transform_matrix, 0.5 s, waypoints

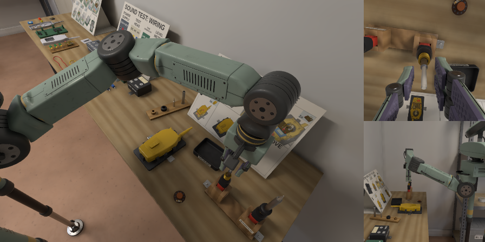R 581 -465 973, 4 0 -100, 0 100 0, 28. Base. Camera 298 -490 1407, 54 39 -75, 64 -76 6
matrix: -0.999 0.002 0.035 0.581 0.002 1.000 -0.001 -0.465 -0.035 0.000 -0.999 0.973; gripper: 0.028
base: 0.000 0.000 0.000

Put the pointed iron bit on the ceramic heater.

matrix: -0.999 0.002 0.036 0.587 0.002 1.000 -0.002 -0.453 -0.036 -0.001 -0.999 1.047
base: -0.001 0.000 0.000
